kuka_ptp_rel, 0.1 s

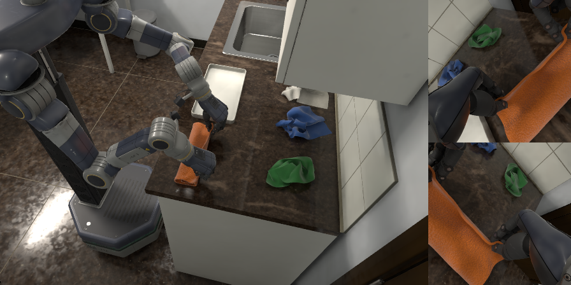R joints 7 33 -10 99 13 -98 -7, 529 -162 958, -7 -1 -100, 96 27 -7, 0, tips 14 37 125, 24 48 125, 5 49 127, -11 43 56, -22 42 51. L joints 21 60 -70 94 35 -85 45, 523 20 958, -7 1 -100, -97 25 7, 0, tips 15 -38 126, 21 -52 126, 4 -48 126, -13 -48 122, -28 -49 109. Torso joints 604. Base. Camera 658 -655 1761, -11 61 -79, 97 23 3

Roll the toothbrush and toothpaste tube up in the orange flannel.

R: PTP_REL {A1 -0.11, A2 0.38, A3 -0.04, A4 -0.92, A5 -0.05, A6 0.17, A7 0.02}
L: PTP_REL {A1 -0.38, A2 0.21, A3 0.21, A4 -1.06, A5 0.47, A6 0.11, A7 -0.47}
